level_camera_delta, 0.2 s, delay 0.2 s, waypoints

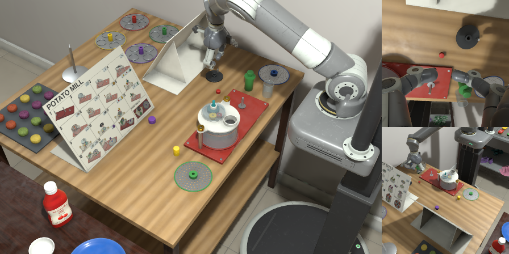R 103 1216 1547, 3 100 4, 50 -5 87, 24, tips 0 -26 158, 30 124 157, 0 21 160, -30 124 157. Camera 1373, 0 72 69, 100 0 0

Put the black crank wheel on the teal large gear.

R500510550501561500499t500501500i500501499m500501500r500500500
